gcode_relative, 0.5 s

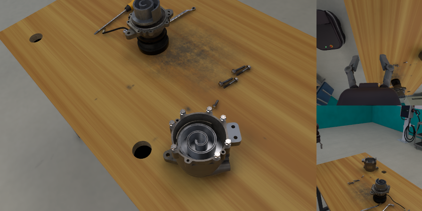R -46 721 244, -1 2 -100, 6 100 2, 49. Camera -48 1348 628, 51 -30 -81, -65 -75 -13

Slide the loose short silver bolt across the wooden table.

G91 G1 X85.9 Y93.8 Z1.7 A3.6 B5.8 C-21.8 S24.5
